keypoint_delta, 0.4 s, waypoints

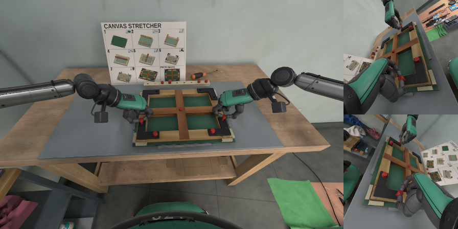R 206 404 327, -2 100 0, -96 -2 28, 4, tips 18 33 106, 19 59 108, 7 45 63, -10 43 56, -22 42 50. L -116 405 310, 2 100 3, -92 3 -39, 4, tips 18 -33 106, 19 -59 108, 6 -45 63, -10 -42 56, -22 -42 51. Base. Head -3 46. Camera 465, 0 76 64, 100 0 0

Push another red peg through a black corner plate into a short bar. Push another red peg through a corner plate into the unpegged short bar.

R500496495495499512504499510t501509496i502488492m500499501r500500500l500500500 L501508502502500500493501497t501491495i502511494m500500500r500500501l500500500 B500500500 E500500
